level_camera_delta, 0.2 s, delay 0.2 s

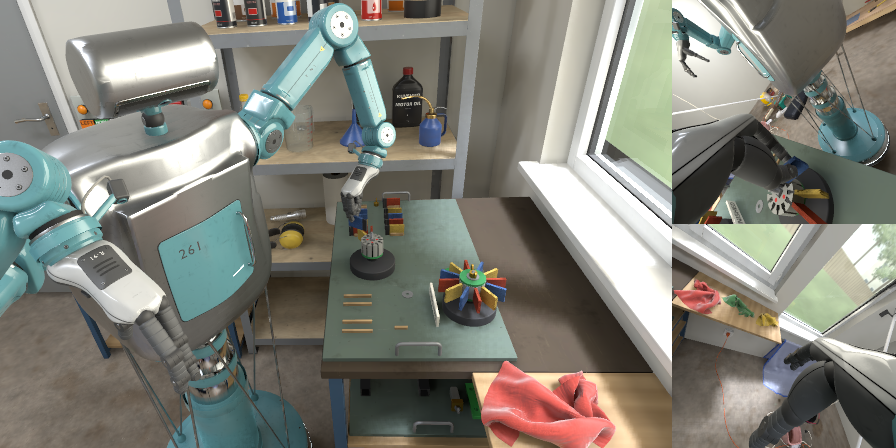R -224 363 340, 0 100 0, 81 0 -58, 96, tips 15 -12 123, 21 106 124, 4 106 125. L 14 588 998, -2 100 -2, 56 3 83, 0, tips 15 -38 124, 16 -54 126, 6 -45 63. Base. Camera 1541, -3 52 85, 100 6 0

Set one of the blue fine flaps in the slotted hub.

R500500500 L497513494500494500500t501491497i501510496m500500500 B500500500
